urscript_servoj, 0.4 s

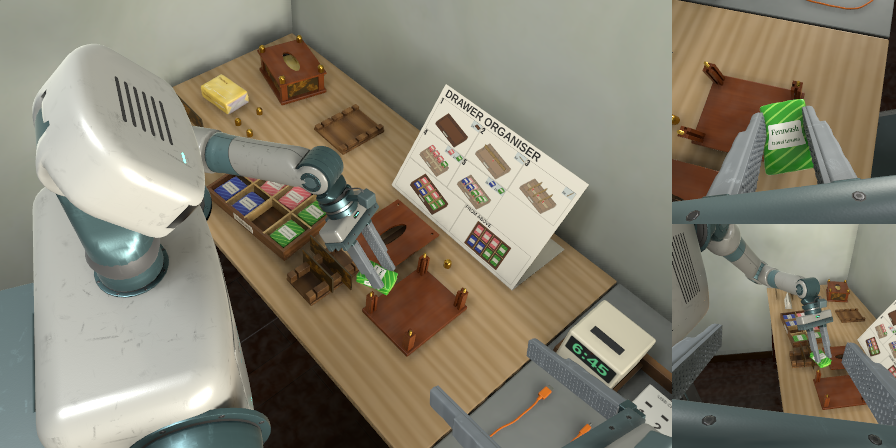R joints 38 45 -7 128 -51 84 -22, 387 -153 581, -22 91 -34, 97 19 -14, 128. L joints -5 52 -16 132 54 -66 -6, 438 253 189, 36 -45 -82, -74 -67 5, 39. Torso joints 937. Base. Camera 134 -376 1205, 20 60 -78, 95 -31 0
servoj([0.6643, 0.7893, -0.1140, 2.2356, -0.8924, 1.4603, -0.3785]) # right
rq_move(0) # right
servoj([-0.0899, 0.9113, -0.2746, 2.3049, 0.9484, -1.1574, -0.1047]) # left
rq_move(177) # left
set_torso([0.937])
set_base([0.000, 0.000, 0.0000])

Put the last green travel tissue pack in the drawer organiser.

servoj([0.6633, 0.7891, -0.1151, 2.2345, -0.8942, 1.4615, -0.3802]) # right
servoj([-0.5693, 0.9317, 0.0642, 2.4081, 0.7520, -1.0339, 0.1499]) # left
rq_move(178) # left
set_base([0.000, 0.000, 0.0001])
